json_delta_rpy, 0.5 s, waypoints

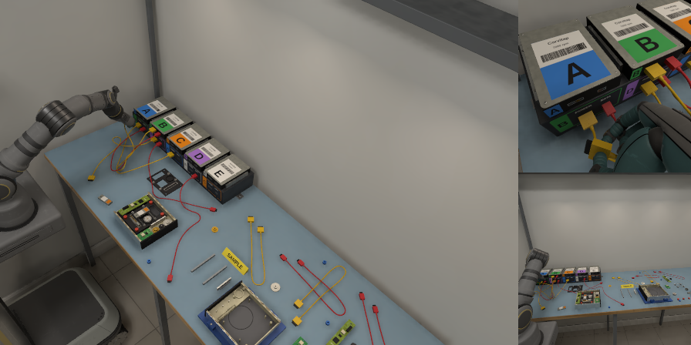R 591 188 71, 15 64 -75, 51 -70 -50, 0, tips 14 30 91, 16 46 93, 6 37 53. Base. Camera -26 -1078 1203, 54 45 -72, 71 -70 10

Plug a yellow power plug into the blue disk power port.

{"arm": {"position": {"x": 10.2, "y": 2.3, "z": 10.2}, "rotation": {"roll": 17.7, "pitch": 14.6, "yaw": -13.1}, "grip": 0.01, "thumb": {"thumb_x": 4.9, "thumb_y": 25.2, "thumb_z": -19.8}, "index": {"index_x": 5.9, "index_y": -24.0, "index_z": -23.1}, "middle": {"middle_x": 0.0, "middle_y": 0.0, "middle_z": -0.1}}, "base": {"forward": -0.1, "left": 0.1, "turn_left": 0.0}}
